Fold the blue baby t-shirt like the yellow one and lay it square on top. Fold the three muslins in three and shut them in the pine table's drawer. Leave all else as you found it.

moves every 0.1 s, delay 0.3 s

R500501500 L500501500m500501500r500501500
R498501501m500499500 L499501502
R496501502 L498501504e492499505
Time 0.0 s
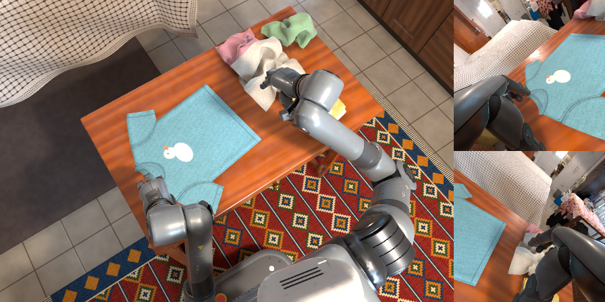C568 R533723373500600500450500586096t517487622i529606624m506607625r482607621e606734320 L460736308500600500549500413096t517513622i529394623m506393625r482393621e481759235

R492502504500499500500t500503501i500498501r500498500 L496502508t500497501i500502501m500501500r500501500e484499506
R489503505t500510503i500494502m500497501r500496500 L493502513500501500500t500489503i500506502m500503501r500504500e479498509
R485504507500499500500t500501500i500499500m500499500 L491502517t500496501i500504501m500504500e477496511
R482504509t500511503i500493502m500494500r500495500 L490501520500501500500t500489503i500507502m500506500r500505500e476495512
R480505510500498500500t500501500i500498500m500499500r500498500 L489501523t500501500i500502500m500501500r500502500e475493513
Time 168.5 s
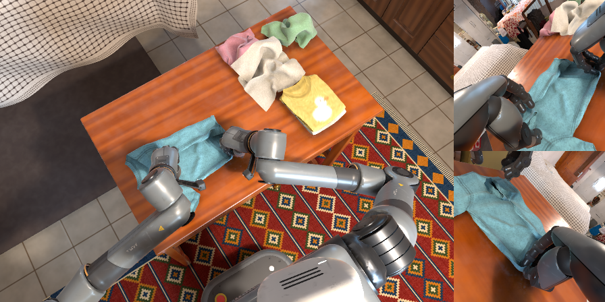C568 R503762350500600500420501560000t516545621i524557624m506556624r487552621e608736316 L464745330500600499518499402038t517478623i526426625m506422624r485424621e411714236

R500501500500497500500 L506505486499486500500t501489498i499507499m500503500r500503500
R500501500500497500500 L506506487499487500500t500499500i500499500m500500501
R500501500500497500500 L506506488499486499500t500495499i500502500m500503500r500502500
R500501500500497500500 L506507488498486499500t499504501i500499501m500502500
R500501500500497500500 L505507488498487500500t500499500i500501500r500502500
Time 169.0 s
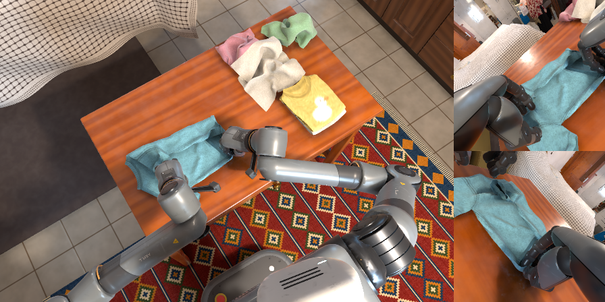C568 R503762350500600500416500554000t516545621i524557624m506556624r487552621e609735317 L467747322500600497545497410028t517474623i526431624m506427624r485428621e413718238

R500502500500498500500 L505508489499488500500t500494499i500504499m500503499
R500501500500498500500 L505508490500489500500t500501500i500501500m500503500r500502500
R500501500500498500500 L505509491500489500500t500501500i500501500m500501500e506506505
R500501500500498500500 L505510492499490500500t500504501i500499501m500502501
R501501500500498500500 L504513493499491500500m500501500
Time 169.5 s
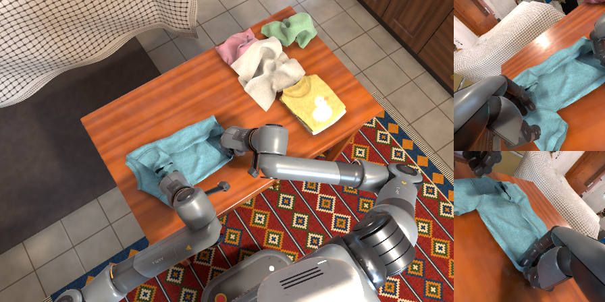C568 R503762350500600500413500550000t516545621i524557624m506556624r487552621e610734318 L470750315502600496566495425023t517471623i525432624m506430624r485431621e417724241

R500501500500498500500 L503517495500492500500e502503503
L502521496500494500500e500500501
R500501500500499500500 L502522498500495500500e502503499
L502518498
L502512499500498500500
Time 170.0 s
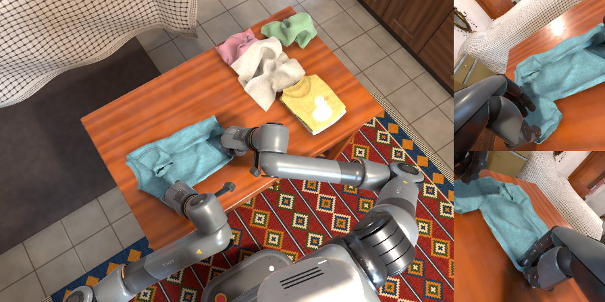C568 R503762350500600500412500547000t516545621i524557624m506556624r487552621e610733318 L472756311503600496579495438024t517473624i525433625m506432625r486432621e420727242

L501507499
L500503500
hold
hold
hold
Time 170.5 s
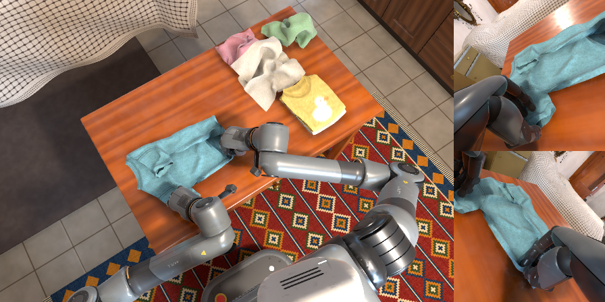C568 R503762350500600500411500546000t516545621i524557624m506556624r487552621e610733318 L473763310503600496582495443024t517473624i525433625m506432624r486432621e422729242

hold
hold
R500500499
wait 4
L500503500
L500504500
L500505499
L500505499
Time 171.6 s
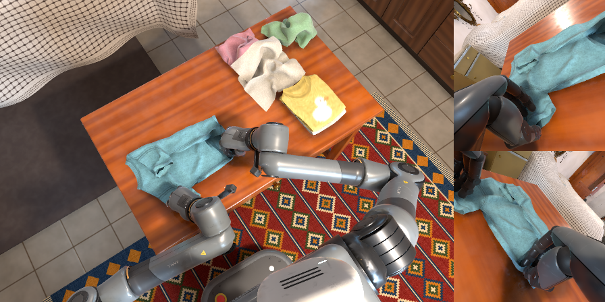C568 R503762350500600500411500546000t516545621i524557624m506556624r487552621e610733318 L473763310503600496582495443024t517473624i525433625m506432624r486432621e421729241

L500505500
L500505500
L501505499
Li500499500
hold
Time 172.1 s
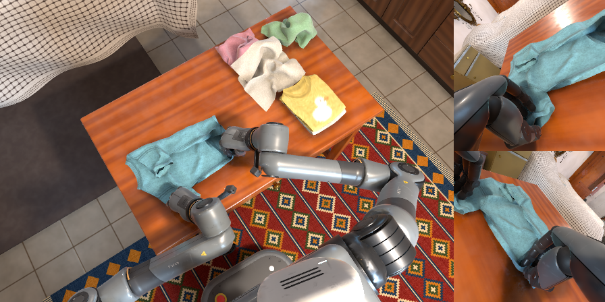C568 R503762350500600500411500546000t516545621i524557624m506556624r487552621e610733318 L473765310503600497582496443024t517473624i525433625m506433624r486432621e422729241

Lt500499500i500501500r500504500
Lt501490498i499506499m500502500r501506500
Lt502479494i499512497m500505499
Lt503473490i499516495m500508497r500504500
Lt503476490i499514495m500508498r500503500
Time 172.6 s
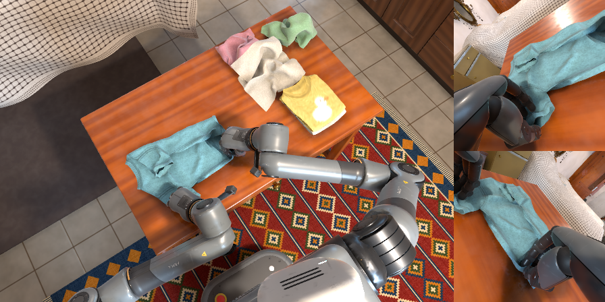C568 R503762350500600500411500546000t516545621i524557624m506556624r487552621e610733318 L473765310503600497582496443023t517473624i525433625m506433624r486434621e422729241

L500504500t502484493i499511496m500506498r500503500
Lt502487495i499510497m500503500r500503500
L500504500t501491496i499509497r500503500
Lt501489495i499511497m500502500r500503500
Lt501491496i499510497m500502500r500503500
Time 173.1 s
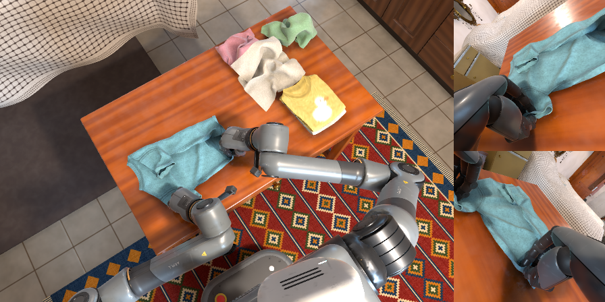C568 R503762350500600500411500546000t516545621i524557624m506556624r487552621e610733318 L473765310503600497582496443000t518455619i525442623m506442622r486441621e422729241

Lt502483492i499514495m500504499
Lt503480490i499515494m500505498
Lt503479490i499516494r500501500
hold
Lm500505498r500501500
Lt504478489i499517493m500506498r500502500
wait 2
Li499517493m500507498
hold
Lt504477489r500501500
Li499518492
Lt504477488m500507497
Lt504476488r500501500
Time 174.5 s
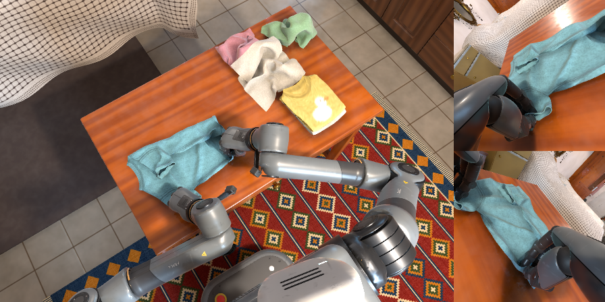C568 R503762350500600500411500546000t516545621i524557624m506556624r487552621e610733318 L473765310503600497582496443000t517455621i524444624m506444623r487447621e422729241

L500502499
L500499499500501500500
R500500500500499500500 L500495500501502501500i498519492m500508496
R501498500 L500490500501503502500r500501500
R501498500 L499486500501504502500
R500498500 L498484500501505501500t504476487
R500498500 L497484502501506500500m500509496
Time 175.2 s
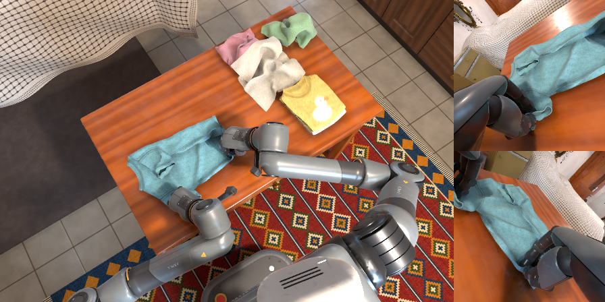C568 R503762350500600500411500545000t516545621i524557624m506556624r487552621e610733318 L473763310502600498581497441000t517455621i524443624m506444624r487448621e421729241

R500498501500501500500 L496485504500507500500
R500497501499503500500 L493486507499507499500i498519491
R500497502499505499500 L491486510499508498500
R499497502499506498500 L490487513499508498500
R498498502499507497500 L489490515498508499500e491485501
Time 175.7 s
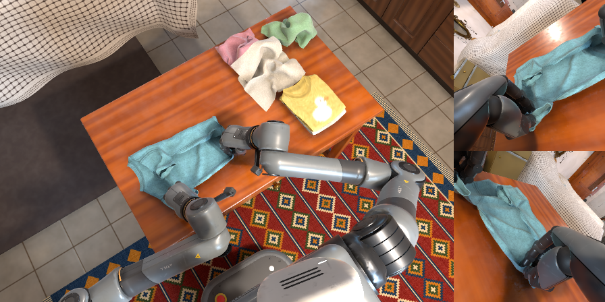C568 R503760350501600500411501546000t516545621i524557624m506556624r487552621e610732319 L471754311501600499574498433000t517455621i524444624m506445624r487449621e418725241

R499499503499507498500 L489494516498509499500
R499499504499507498500 L489496516499509498500
R499500503499508498500 L490498515499509498500
R498500503499509499500 L490500516499510499500
R498500504499509499500 L490501517499511499500
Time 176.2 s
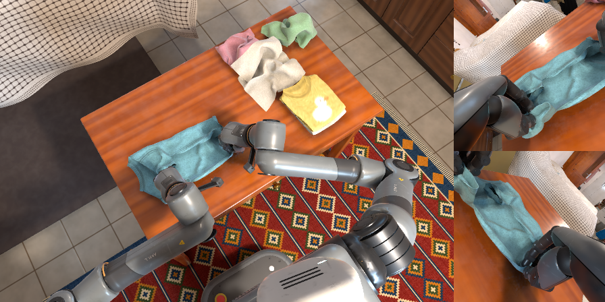C568 R503758352504600497418505557000t516545621i524557624m506556624r487552621e607733320 L465749319503600495562494422000t517455621i524444624m506445624r487449621e414718240

R498501504499509498500 L490500517499511499500
R498501505499510499500 L490500517499511499500
R497501505499510499500 L490500517499511499500
R497501504499509499500 L490501516499511499500
R498501504499509499500 L490501516500511500500
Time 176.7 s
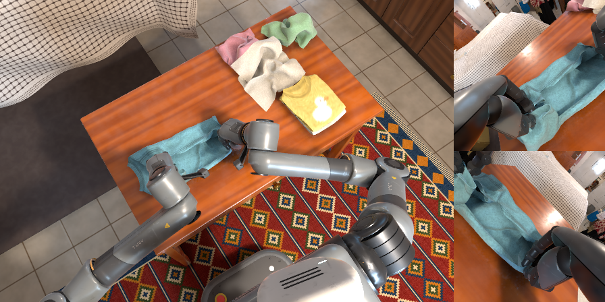C568 R502758354506600494429508570000t516545621i524557624m506556624r487552621e602735322 L460748328504600491545490411000t517455621i524444624m506445624r487449621e412715240

R498501505499508499500 L491503515500510500500
R497502504499507499500 L492505515499510499500
R497503504499507499500 L493508515499510499500
R497504505499506499500 L493510515499509500500
R498504504499506500500 L493512514499508500500
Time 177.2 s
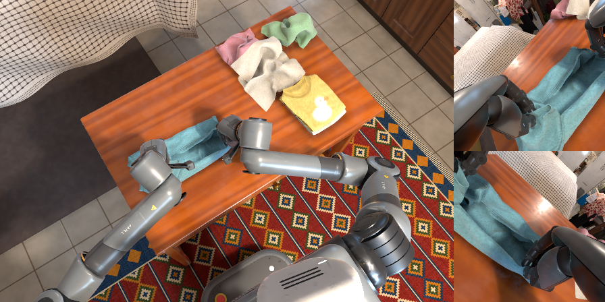C568 R501758356506599491442511581000t516545621i524557624m506556624r487552621e597736323 L455749337503599488525488404000t517455621i524444624m506445624r487449621e412712242

R498504504500506500500 L494512513500508500500
R498504503500504499500 L496511511500507500500
R499504503499503499500 L497510508500505500500
R499503502500503500500 L498508506500504500500
R499502501 L498505504500503500500
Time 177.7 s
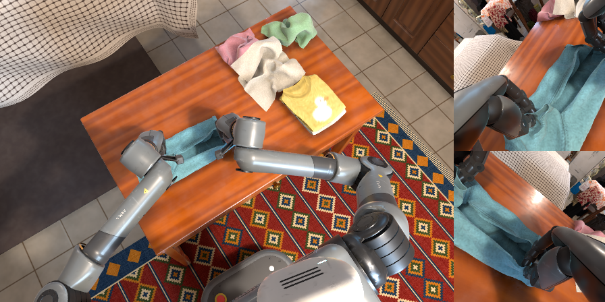C568 R499759358506599488452513587000t516545621i524557624m506556624r487552621e593737324 L452754345502599486509486401000t517454621i524444624m506445624r487449621e413712245

L499503502
hold
R500501500499500500500
hold
hold
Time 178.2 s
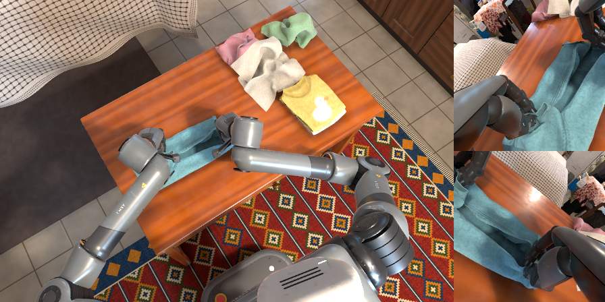C568 R499760359506599488455513588000t516545621i524557624m506556624r487552621e592738324 L451757347501599485503485401000t517454621i524444624m506445624r487449621e414712247

hold
R501502499501500500500 L500502499501500500500
R501504498502500501500 L500503499
R502506497502500501500 L500505499502500500500
R502507497503500501500 L500507500503500501500e498500495
R502508497503500501500 L500508500504500501500
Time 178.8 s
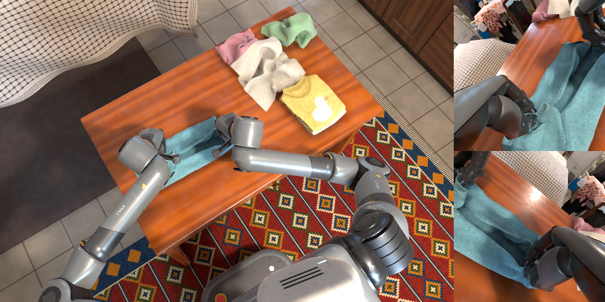C568 R499760359506599488455513588000t516545621i524557624m506556624r487552621e592738324 L451757347501599486503486401000t517454621i524444624m506445624r487449621e414713247

R502507497503501502500 L500506500505500500500
R501505498503501502500 L501505499504500500500
R500503499503500502500 L500503501503500501500i498519492
R500502500503500501500t504516493i499487495m500494498r500501500 L500502503503500500500t503484492i499514494m500505497r500498500
R500501501503500501500t502501500i500496499m500500499r500505500 L500502504503500500500t501499499i500505498m500500499r500495500
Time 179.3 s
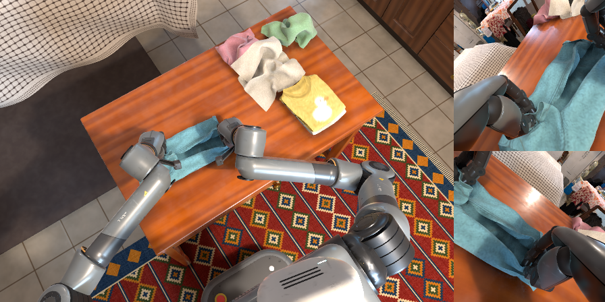C568 R500763358503600493455507589000t516545621i524557624m506556624r487552621e595739321 L451760347501600493503493400000t517454621i524444624m506445624r487449621e414714244

R499500501503500501500t501488503i500504501m500506501r499510500 L500502505503500500500t500512503i500495500m500494501r499489500
R499501501502500501500t501489503i500503501m500504501r499506500 L500501506503500500500t500511503i500497500m500497501r499494500
R499501501501500501500t501484502i501508500m500507501r499508500 L500501505t500516502i501491500m500492501r499492500
R500500501501500501500t500495501i500502500m500502500r500502500 L499500504501500500500t500506500i500497500m500498500r500498500
R500495501501499500500t500495500i500504500m500504500r500505500 L498495503501501500500t500505500i500495500m500495500r500495500
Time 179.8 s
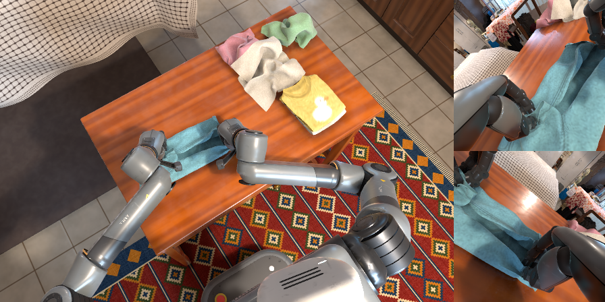C568 R499763358501600499455501589003t517539622i524558625m506559624r486559621e597739320 L451761349500600498503498400001t517460622i524442624m506442624r486442621e414716243

R501490500500498500500t500499500m500502500r500502500e501494506 L498489502500502500500i500498500
R501483499500497500500t500498500i500503500m500503500r500503500e502492508 L497481500500504500500t500503500i500497500m500497500r500497500
R502479499500495500500 L496476499500505500500t500502500m500498500r500498500
R501479499500494500500i500502500 L495477499500506500500
R501481499500494500500i500501500m500501500r500501500 L494481499500507500500
